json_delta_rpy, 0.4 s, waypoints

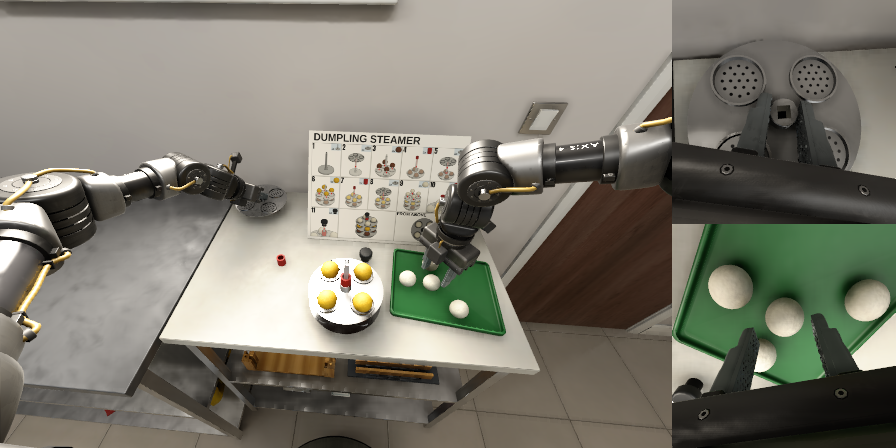R 519 -194 59, 0 0 -100, -78 -62 0, 50. L 782 315 48, 67 -21 -71, -30 -95 0, 24. Base. Camera 133 8 580, 71 7 -70, 9 -100 0

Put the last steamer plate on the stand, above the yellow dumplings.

{"right": {"position": {"x": -0.8, "y": -0.3, "z": 0.6}, "rotation": {"roll": 0.0, "pitch": -0.1, "yaw": 0.0}}, "left": {"position": {"x": -66.1, "y": -63.4, "z": 137.9}, "rotation": {"roll": 0.0, "pitch": 0.1, "yaw": -27.5}, "grip": 0.00}, "base": {"forward": 0.1, "left": 0.0, "turn_left": 0.0}}
